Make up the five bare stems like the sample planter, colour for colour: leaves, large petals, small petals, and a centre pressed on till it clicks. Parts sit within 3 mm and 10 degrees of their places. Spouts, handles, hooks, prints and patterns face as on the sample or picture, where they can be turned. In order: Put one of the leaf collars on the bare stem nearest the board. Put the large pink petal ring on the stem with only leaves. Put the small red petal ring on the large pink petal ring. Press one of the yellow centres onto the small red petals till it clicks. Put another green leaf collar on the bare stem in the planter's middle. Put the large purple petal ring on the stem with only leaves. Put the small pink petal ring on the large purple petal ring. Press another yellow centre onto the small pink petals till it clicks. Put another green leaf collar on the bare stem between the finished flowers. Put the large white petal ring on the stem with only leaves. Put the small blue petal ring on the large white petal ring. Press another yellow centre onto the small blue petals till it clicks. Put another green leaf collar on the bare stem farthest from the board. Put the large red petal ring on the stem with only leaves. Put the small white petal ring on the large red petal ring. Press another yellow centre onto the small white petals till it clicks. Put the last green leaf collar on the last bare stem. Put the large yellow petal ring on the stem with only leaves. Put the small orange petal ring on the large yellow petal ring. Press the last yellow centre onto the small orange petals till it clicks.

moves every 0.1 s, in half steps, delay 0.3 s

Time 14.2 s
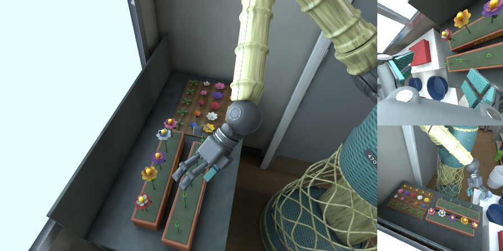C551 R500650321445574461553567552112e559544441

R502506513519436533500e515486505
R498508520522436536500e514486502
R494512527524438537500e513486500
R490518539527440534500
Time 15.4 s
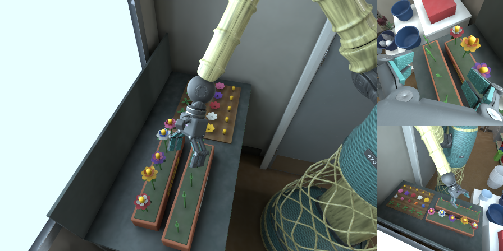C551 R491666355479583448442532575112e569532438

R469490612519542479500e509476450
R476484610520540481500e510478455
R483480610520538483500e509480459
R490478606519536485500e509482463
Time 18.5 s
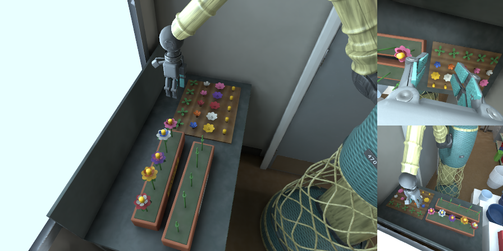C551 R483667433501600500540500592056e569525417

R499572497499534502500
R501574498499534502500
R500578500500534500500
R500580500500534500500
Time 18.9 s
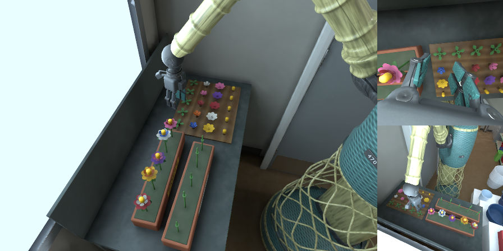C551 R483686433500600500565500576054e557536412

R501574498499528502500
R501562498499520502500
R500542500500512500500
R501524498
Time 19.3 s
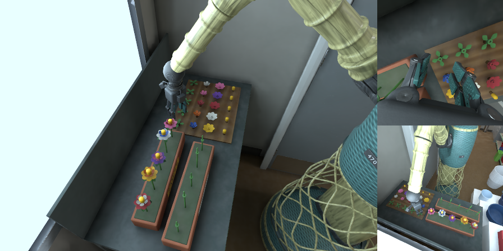C551 R483702433500600500581500559054e549545410

R501510498
hold
hold
hold
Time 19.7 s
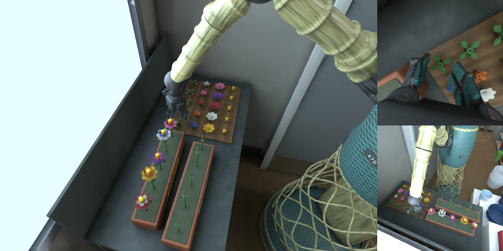C551 R483712433500600500586500551054e544553409

R501514496500502500500
R503528497
R503534499502502501500
R502532501
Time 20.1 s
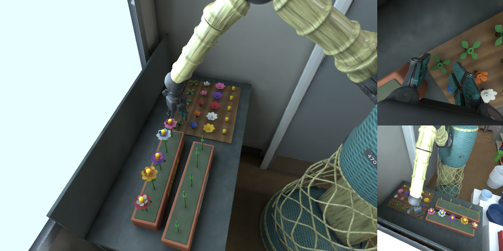C551 R483712433500600500586500551054e544552410

R501518498
hold
hold
R502498501499500502475
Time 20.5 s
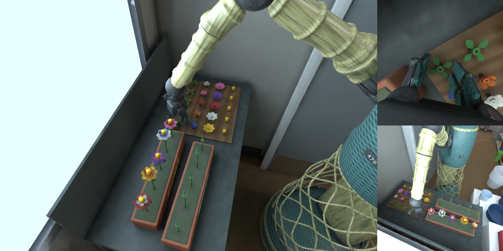C551 R484720432500600501587500549054e541558409

hold
R500500500500500500500
hold
hold
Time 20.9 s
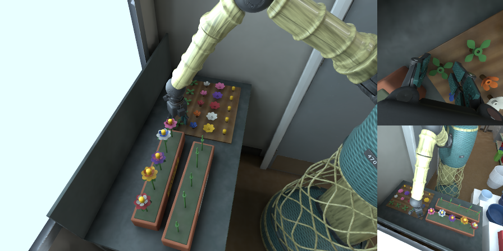C551 R484720432499600500587500549053e541558410

hold
hold
hold
R500490500
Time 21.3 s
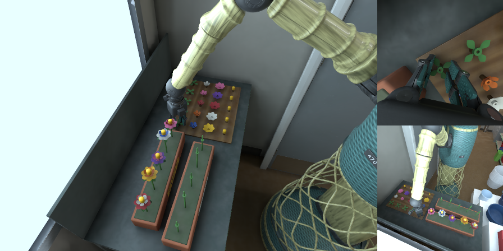C551 R484720432499600500587500549033e541558410

R501476498
R503450497
R506424494
R509404486
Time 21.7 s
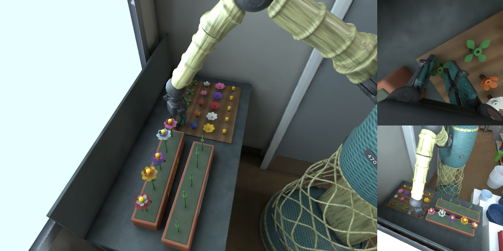C551 R484718432500600500587500549032e542556409

R516398476
R525404460
R534414444
R542432427501502498500
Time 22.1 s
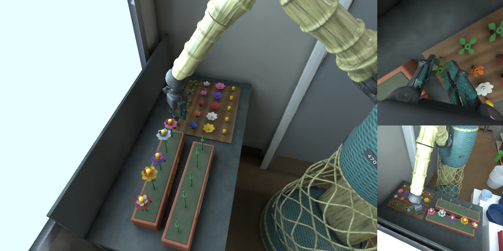C551 R485704431499600500587501549032e549546407

R548448414
R551464409
R553472412
R548474419
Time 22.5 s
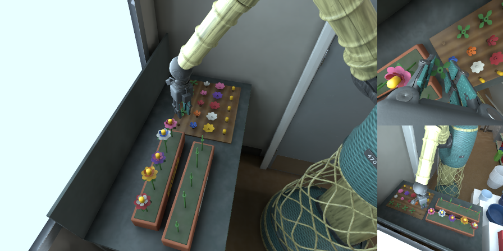C551 R491685419499600501587501549032e561531396

R542474427498500499500
R537476436
R529478448
R523482461
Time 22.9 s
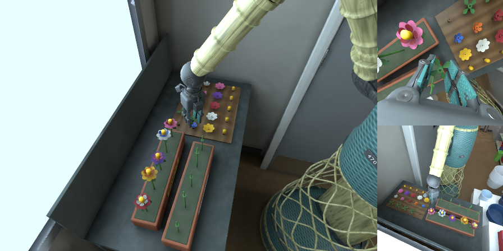C551 R502678400499600501587500549032e571522382

R517488472
R510500482
R503510490
R501510498
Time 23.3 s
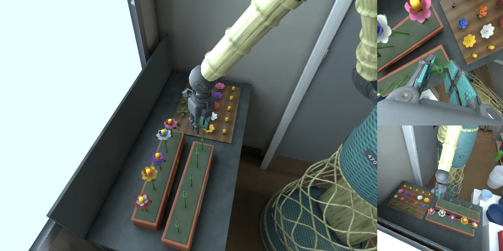C551 R509673389499600501587500548032e579518374

hold
hold
hold
R502502494
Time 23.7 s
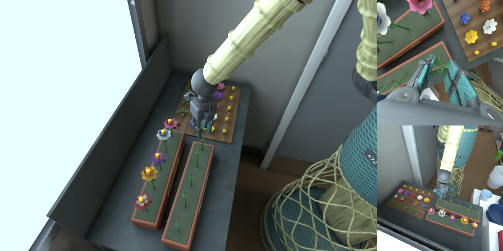C551 R510674386500600500587500549032e579518373

R503508490
R503510490
R505512491
R504514495
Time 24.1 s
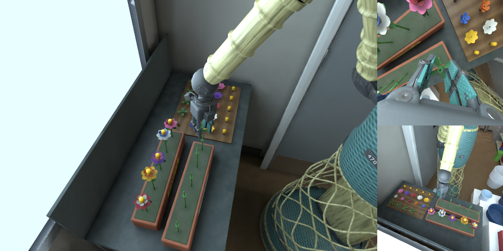C551 R510675386500600500587500549032e579518372

R501518496
R501522498
R501522498
R501512498
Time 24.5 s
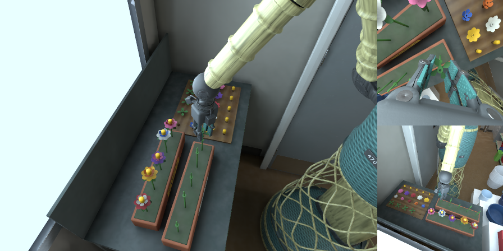C551 R511678384500600500587500549032e577520372

hold
R500502500
hold
hold
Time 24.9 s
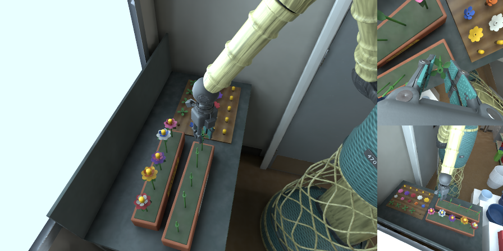C551 R511681384500600500587500549033e575521372

hold
R501508498
R501516498
R500524500
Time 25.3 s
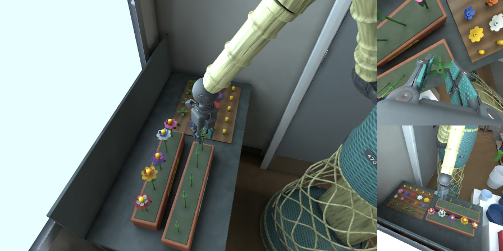C551 R511681384500600500587500549038e575521372

R500526500
R500522500
R500516500500500500509
hold
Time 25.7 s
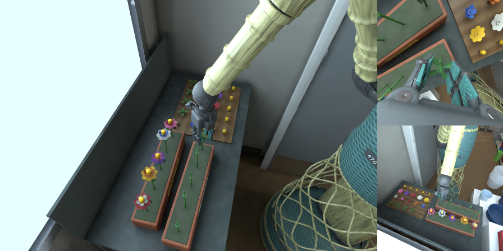C551 R511685384500600500587500549040e573523372

R500502500500500500513
hold
hold
hold
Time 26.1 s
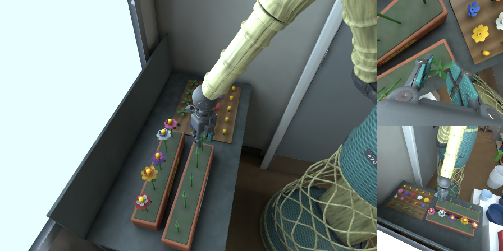C551 R511688384500600500587500549041e570525373

hold
hold
R500484500
R501466503
R506446514500498500500
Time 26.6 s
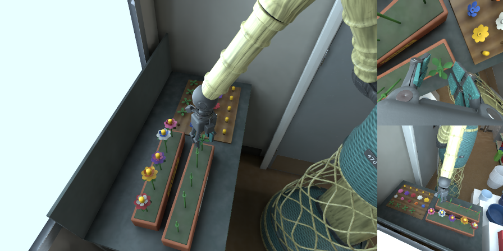C551 R511689384500600500587500549053e570525373

R512438529500496500511
R516452555500492500500
R521476582500490500500
R522500597500488500500
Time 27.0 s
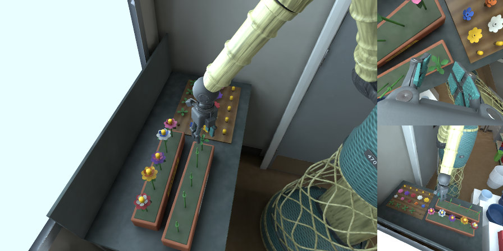C551 R512680386500600500587500549053e575521373

R526516604501486498500
R528524605503484499500
R526530604502482501500
R527534603502482501500
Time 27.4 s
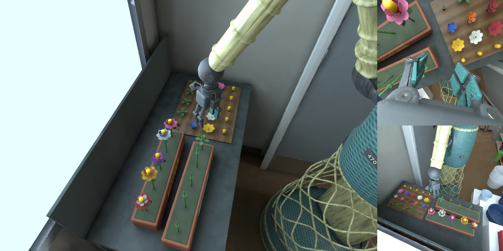C551 R516676404499600500582501557064e579515386

R527536603501482498500
R527536603503482499500
R527536603502482501500
R527536603502482501500
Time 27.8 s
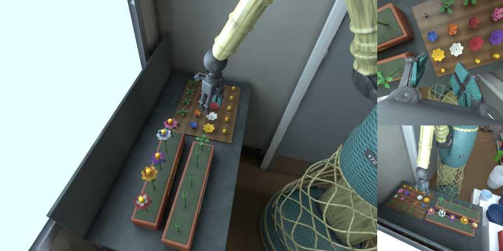C551 R523684430500600499573501569064e576518413

R527536603502482501500
R525536602502480501500
R525536602503482499500
R527534601503484499500
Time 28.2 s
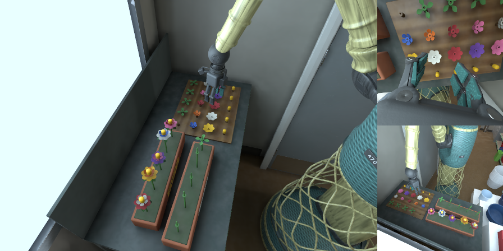C551 R529692453500600500562501578064e576524434

R527534601502484501500e520534590
R524532598502484501500
R525532589500486500500
R521528575502490501500
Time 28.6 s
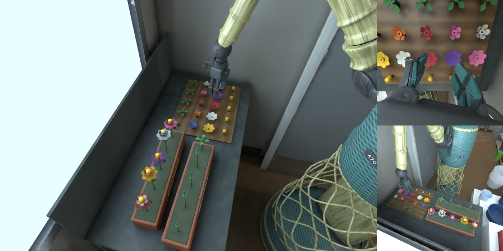C551 R534699473500600500553500585064e577529449

R516524564502492501500
R514522550503494499500
R509522538502496501500
R507520525
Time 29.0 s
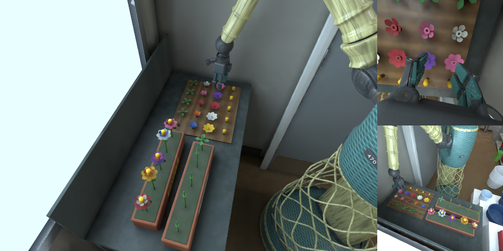C551 R540707493500600499543501590064e583539469

R502516513
R501508503
R501502498
hold
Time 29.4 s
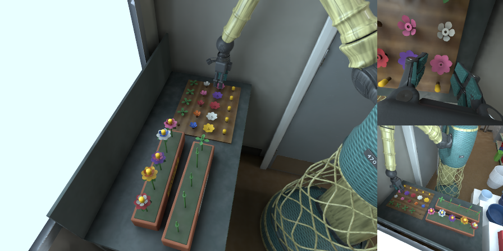C551 R541711499500600500542500591064e584542474

hold
R503510499501498498500
R503524497
R501526498
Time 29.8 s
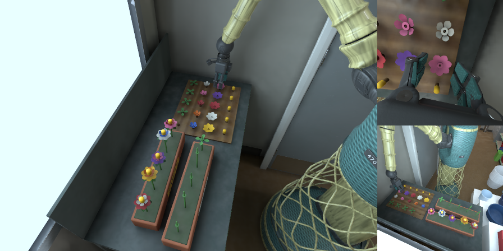C551 R541712500500600500542500591064e583543474

R500520500
hold
hold
R501498498
